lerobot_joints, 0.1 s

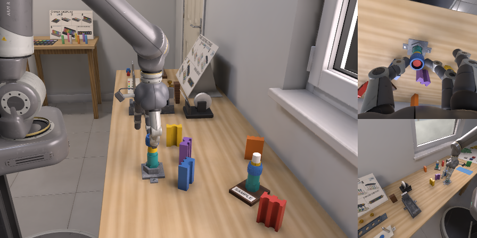R joints 10 2 -13 131 -14 56 -119, 398 -141 128, 0 0 -100, 16 99 0, 35, tips 0 -31 175, 30 95 176, 0 27 178, -30 95 176. Torso joints 629. Base. Camera 125 -912 557, 39 82 -41, 91 -42 2
{"j1.pos": 10.1, "j2.pos": 1.7, "j3.pos": -12.7, "j4.pos": 130.8, "j5.pos": -14.5, "j6.pos": 55.8, "j7.pos": -118.6, "grip.pos": 23, "thumb_x.pos": 0.0, "thumb_y.pos": -30.9, "thumb_z.pos": 175.2, "index_x.pos": 30.3, "index_y.pos": 94.7, "index_z.pos": 176.0, "middle_x.pos": 0.0, "middle_y.pos": 27.0, "middle_z.pos": 177.6, "ring_x.pos": -30.3, "ring_y.pos": 94.8, "ring_z.pos": 176.2, "t1.pos": 629.2, "forward.pos": 0.0, "left.pos": 0.0, "turn_left.pos": 0.0}

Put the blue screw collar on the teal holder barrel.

{"j1.pos": 10.2, "j2.pos": 3.1, "j3.pos": -12.7, "j4.pos": 131.8, "j5.pos": -13.0, "j6.pos": 52.7, "j7.pos": -118.3, "grip.pos": 13, "thumb_x.pos": 0.0, "thumb_y.pos": -11.9, "thumb_z.pos": 169.5, "index_x.pos": 30.3, "index_y.pos": 94.4, "index_z.pos": 176.2, "middle_x.pos": 0.0, "middle_y.pos": -2.1, "middle_z.pos": 166.7, "ring_x.pos": -30.3, "ring_y.pos": 94.9, "ring_z.pos": 176.1, "t1.pos": 629.2, "forward.pos": 0.0, "left.pos": 0.0, "turn_left.pos": 0.0}
